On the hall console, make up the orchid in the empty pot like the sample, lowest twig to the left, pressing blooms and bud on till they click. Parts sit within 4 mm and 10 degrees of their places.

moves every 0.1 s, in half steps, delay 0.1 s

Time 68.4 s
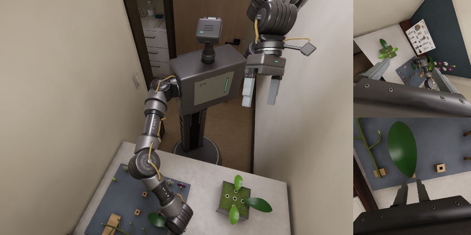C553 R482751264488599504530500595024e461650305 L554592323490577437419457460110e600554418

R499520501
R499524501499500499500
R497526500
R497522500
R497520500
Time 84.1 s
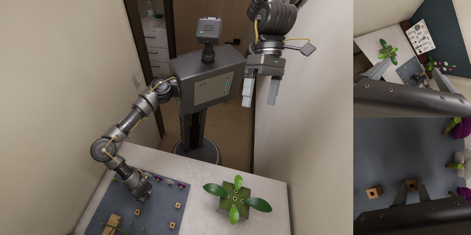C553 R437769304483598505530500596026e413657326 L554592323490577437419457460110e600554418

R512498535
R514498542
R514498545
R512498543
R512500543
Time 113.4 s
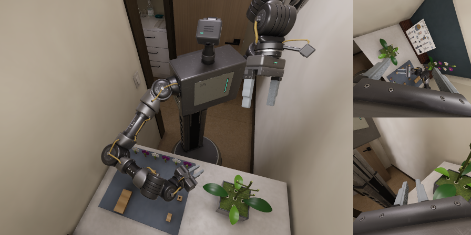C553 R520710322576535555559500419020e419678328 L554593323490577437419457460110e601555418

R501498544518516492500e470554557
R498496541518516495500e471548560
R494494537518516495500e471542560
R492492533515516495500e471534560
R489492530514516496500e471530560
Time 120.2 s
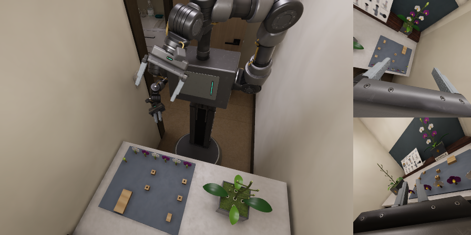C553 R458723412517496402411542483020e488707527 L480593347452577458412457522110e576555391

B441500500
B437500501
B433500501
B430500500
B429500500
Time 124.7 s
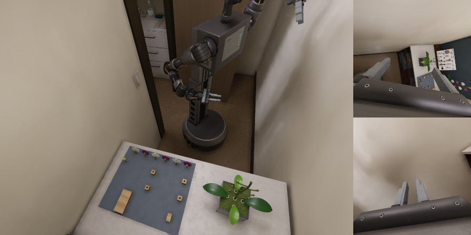C553 R567723453596496473477542412020e477708528 L635593444517577438442457431110e638555549

hold
hold
hold
hold
R499502499
R494508489497502503500
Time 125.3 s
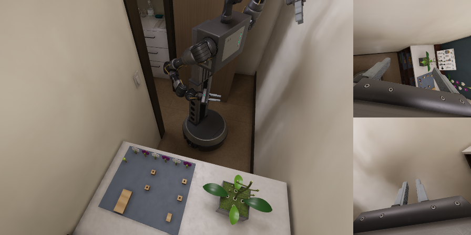C553 R567723453596496473477542412020e476707528 L634593444517577438442457431110e637555549

R483518471495506509500e502508491
R469532448492510515500e503516484
R452544425488516519500e506522476
R434550403484520524500e505526470
R414552383482526529500e508530464
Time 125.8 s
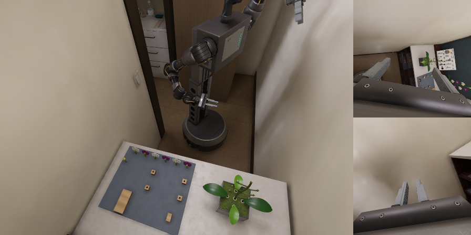C553 R557731439593505463463531412020e477711523 L634593444517577438442457431110e637555549

R389552363481532534500e509534457
R366544350479538535500e512538451
R341532344478544534500e516538447
R320520344478550534500e517538442
R298506354480556531500e519538439
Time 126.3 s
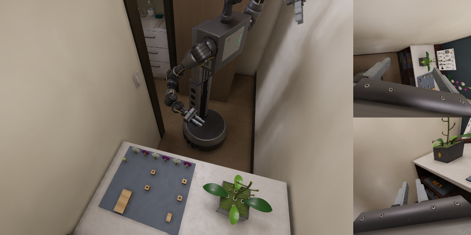C553 R528740406576518437435504424020e479719513 L634593444517577438442457431110e637555549

R282494372484558526500e524538438
R272484395486562522500e526536435
R269480422488562516500e529532435
R275482451489562509500e531530436
R288490479492560503500e531528439
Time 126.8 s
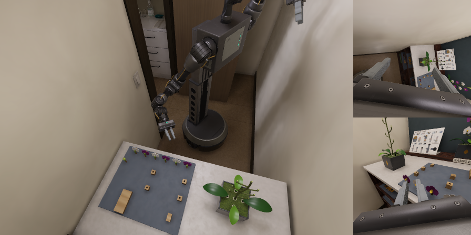C553 R469737378528518406407481468020e485728494 L634593444517577438442457431110e637554549

R307502502494558497500e531526442
R331512520495554490500e532522443
R359522535495548488500e531518447
R383530540496542486500e530514452
R409536539498536485500e526512459
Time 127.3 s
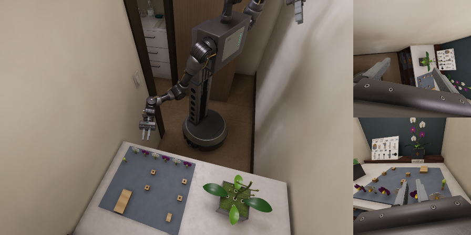C553 R432740382491514401401487507020e490732483 L634593444517577438442457431110e637555549

R433536536498530485500e522510463
R451532531496524486500e520508469
R467526524497518489500e516506476
R480520517500512492500e511504485
Re505502491
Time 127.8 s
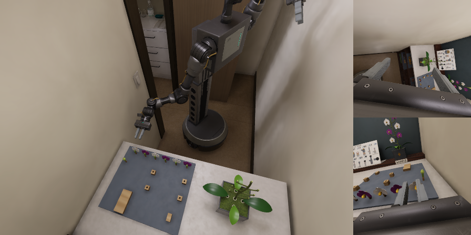C553 R418748389472513405404499528020e495734475 L634593444517577438442457431110e637555549

R497502503
R500500500
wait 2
R500506497500500500503
R500514494499500499506
R497524489
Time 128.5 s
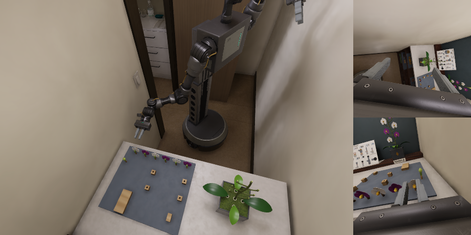C553 R417749390471514405404499529021e495734474 L634593444517577438442457431110e637555549

R495532482
R493532478
R493528478
R495518482
R498510487
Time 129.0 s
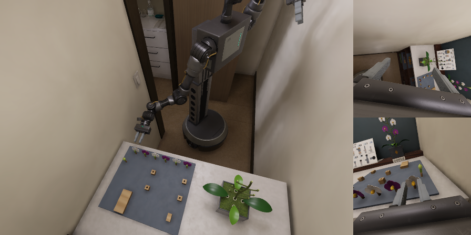C553 R416756386471514405404500529026e492733472 L634593444517577438442457431110e637555549

hold
R499500499
hold
R500500500
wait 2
R498502496
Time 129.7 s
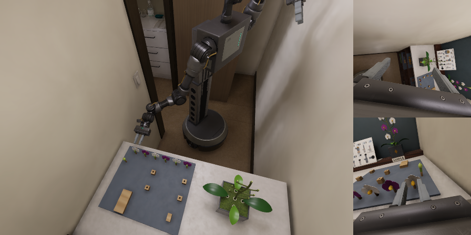C553 R415757384471514405404500529026e491732470 L634593444517577438442457431110e637555549

R497506489
R495512479
R494514473500498500500
R493512475
R493508481
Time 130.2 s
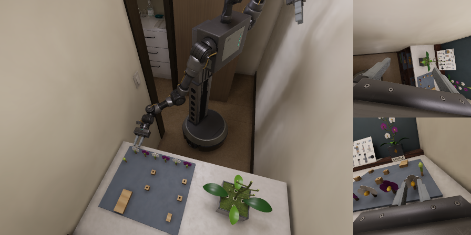C553 R414759380472514405404500528026e487730468 L634593444517577438442457431110e637555549

R496504483
R496500486
R498500490
R498500493
hold
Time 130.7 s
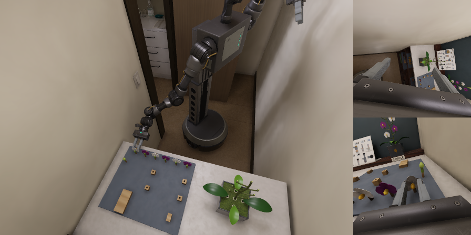C553 R413760376472514405404500528026e485729465 L634593444517577438442457431110e637555549

R499500499
R499500499501500501473
hold
hold
hold
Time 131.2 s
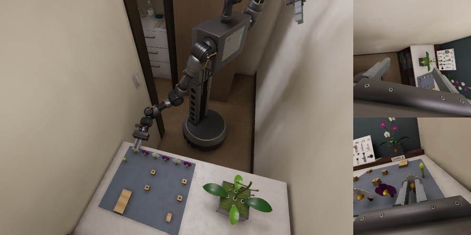C553 R413760376472514405404499528011e485729465 L634593444517577438442457431110e637555549

R500502500
R500498500
R500492500
R500480500
R501466501e514506494
R503448503
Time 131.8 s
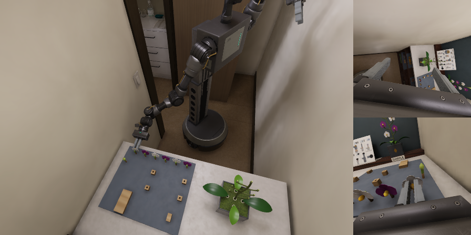C553 R413758376472514405404499528011e487730465 L634593444517577438442457430110e637555549

R507434501
R520428496
R539432487499498499500
R562444473497498500500
R581456460497496500500e571520469
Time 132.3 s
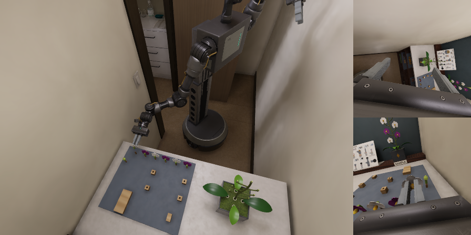C553 R417744375472515405404500528011e493732464 L634593444517577438442457431110e637555549

R598466454e582520463
R602470449499496501500e583516464
R605472449499496501500e585510469
R606472448497496500500e586506467
R606472448497496500500e586502467
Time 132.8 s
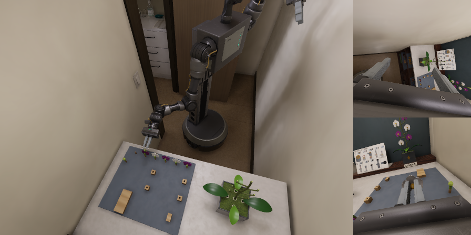C553 R442734363475513404403500526011e517737455 L634593444517577438442457430110e637555549

R606472448497496500500e586498467
R605472449499496501500e585492469
R605472449500496500500e588488468
R605472449499496499500e588482468
R606472448497496500500e589478470
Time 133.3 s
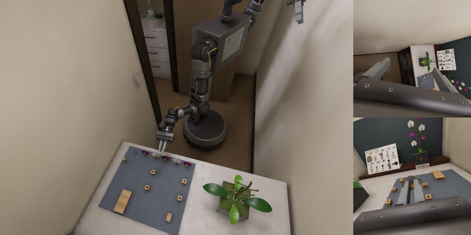C553 R466728351477512403403500523011e534735448 L634593444517577438442457430110e637555549

R606474448497496500500e589474473
R606472448499496501500e589470473
R605472449500496500500e589464475
R605472449500496500500e587460478
R605472449499496499500e584456481
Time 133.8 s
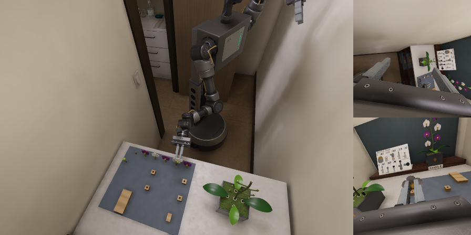C553 R495721337481511402402500519011e560727441 L634593444517577438442457430110e637555549

R604474451497496500500e580454483
R597474455499496501500
R584478460
R562484470500498500500
R540490479
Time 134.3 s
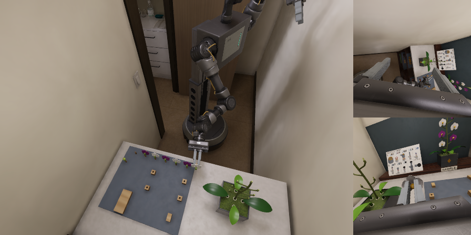C553 R516715327484510402401500516011e575718438 L634593444517577438442457431110e637555549

R518496492
hold
hold
hold
hold
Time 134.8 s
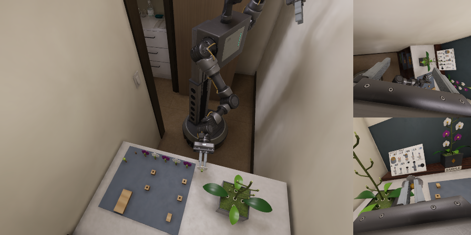C553 R522714324484510402401500516011e578716438 L634593444517577438442457431110e637555549

R500498500
R503498500
R511498497
R524498494500502500500
R549498487499504499500e540470504
R570496482500506497500
R591496477498508496500
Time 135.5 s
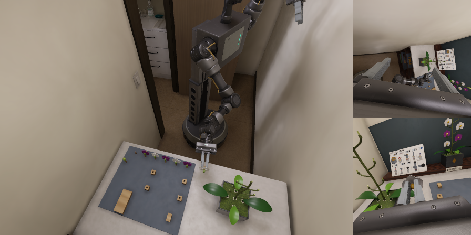C553 R526713323483509402401500517011e582713438 L634593444517577438442457431110e637555549

R599494473498510496500
R602494470500510497500
R600490466500510497500e548446497
R594490461500510497500e538448488
R587488457501508499500e526452477
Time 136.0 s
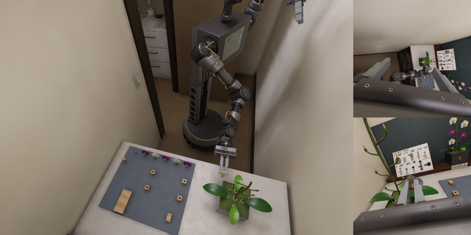C553 R552712315475509404403504525011e597699439 L634593444517577438442457431110e637555549

R582488453501508499500e515456471
R577488451501508499500e508456464
R571488448501506499500
R560490449501504499500
R543494450501504499500
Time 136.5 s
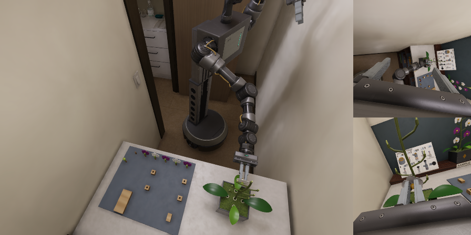C553 R570709304469510405405504531011e599690432 L634593444517577438442457431110e637555549

R523498451
R508504456
R498510466
R497516479
R498518487
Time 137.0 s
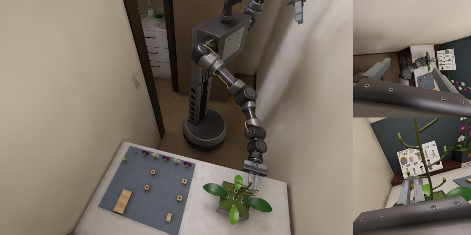C553 R575709293467511406406505533011e592686421 L634593444517577438442457431110e637555549

R498518496
R500514500
R501510501
R499506501
R499504501
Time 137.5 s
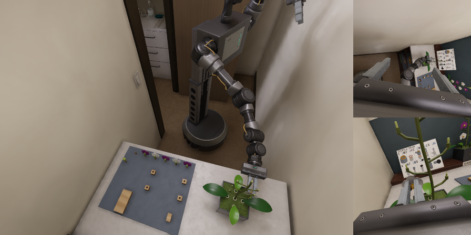C553 R575713291468511406406505533011e589688418 L634593444517577438442457431110e637555549

hold
R500500500
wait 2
R500500500
R501502501501502499500
R501506501
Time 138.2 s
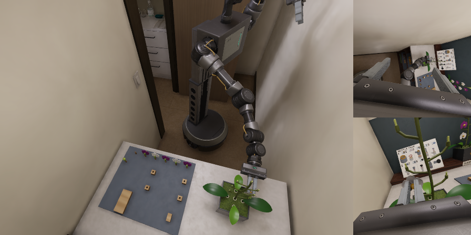C553 R575714291467511406406505533011e589688418 L634593444517577438442457431110e637555549

R501508501501500499500
R500510503
R500508503501500499500
R501508501
hold
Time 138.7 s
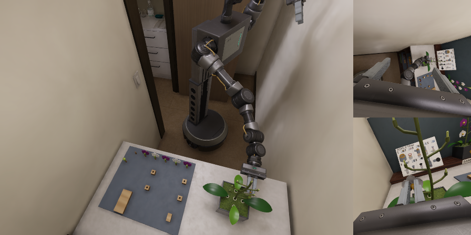C553 R576716292467512406406506534011e588688418 L634593444517577438442457431110e637555549

R499502499
hold
R500500500
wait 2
R501502501
R501506501
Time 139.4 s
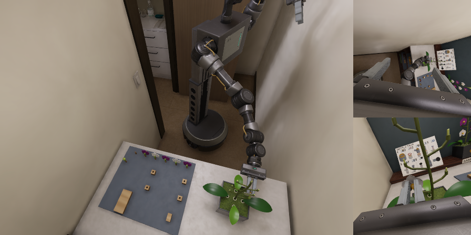C553 R575717292467512406406506534011e588688418 L634593444517577438442457431110e637555549

R503508500500500503500
R506508500500500506500
R507508501502500507500
R506510500503500505500
R503512500506500503500
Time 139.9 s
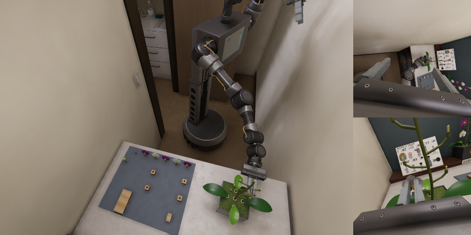C553 R577718292467512406406502534011e586689417 L634593444517577438442457431110e637555549

R501518499508500500500
R500524500513500498500
R500528500514500496500
R500534500515500498500
R499538499515500498500
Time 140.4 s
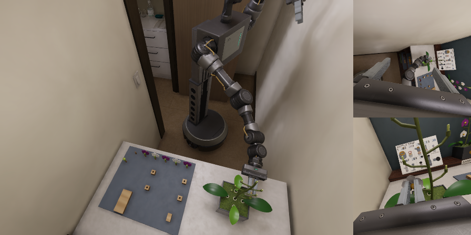C553 R577719292467514407406501534011e586688416 L634593445517577438442457431110e637555549

R499540499
R499538499514502496500
R499530499511502497500
R497520500508500497500
R497508500504500498500
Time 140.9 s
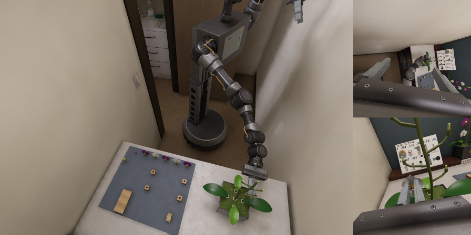C553 R577719292467515407406500534011e586688416 L634593445517577438442457431110e637555549

R497498500501500499500
R497494500
R497492500
hold
R500494503
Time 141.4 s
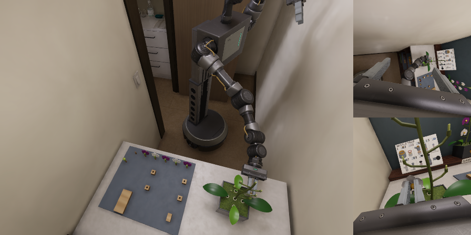C553 R577719291467515407406501533011e587688417 L634593444517577438442457430110e637555549

hold
hold
hold
R500500503501502499500
R500502503503504497500
R497504503501504496500
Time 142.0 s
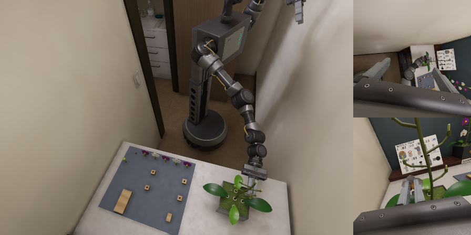C553 R577718291467515407406501534011e588687417 L634593444517577438442457431110e637555549

R497506503503504494500
R497506503504504496500
R500504503
hold
R502504504504502498516
hold
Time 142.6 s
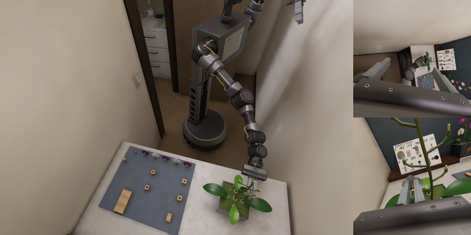C553 R576719291465516408407503536011e587687416 L634593444517577438442457431110e637555549

hold
R500502503
R500498500501500499500
hold
hold
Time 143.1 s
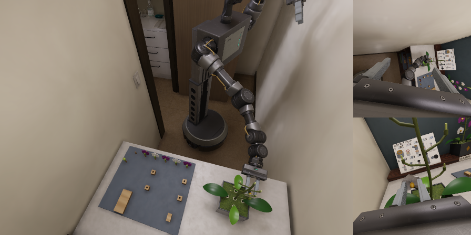C553 R576719292465517408407503536027e587686416 L634593444517577438442457431110e637555549

R500498506
R502496513
R507494525
R506492538e539500540
R491490549500498500500
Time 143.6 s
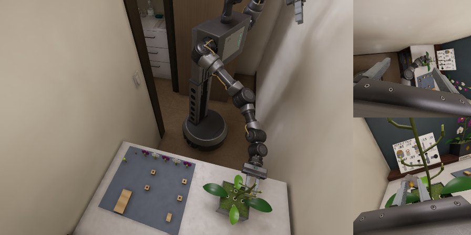C553 R577718295465517408407504536027e592687421 L634593444517577438442457430110e637555549

R472488555499494501500
R444488560497492500500
R424486561497490500500
R410486562497490500500e510534552
R407488562496490502500e501536544
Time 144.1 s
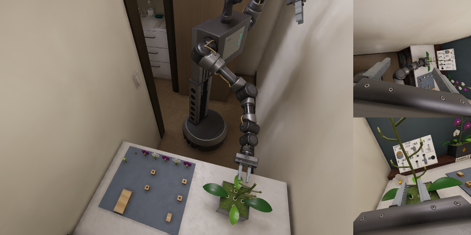C553 R566715309471517406405504530027e599693436 L634593444517577438442457431110e637555549

R404494565496492502500e494540537
R404502565499494501500
R406508566
R406514566e476542524
R406520566e471542520
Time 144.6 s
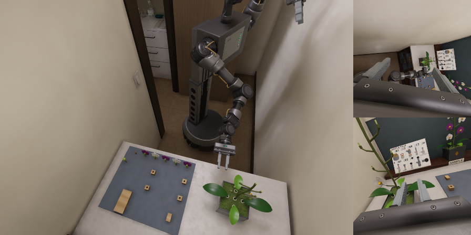C553 R542715325476515404403503525027e595704444 L634593444517577438442457431110e637555549

R404522565e461550519
R403526560e450560520
R403528558e439564520
R400530555499502501500e430566521
R397532555e422566524
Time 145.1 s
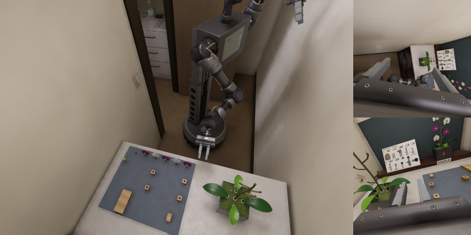C553 R521721339476515404403503525027e586715448 L634593444517577438442457431110e637555549

R398532554499502501500e416562524
R397534555e411558527
R398532554e408554530
R398532554499502501500e405550533
R400532555500502503500e406544536
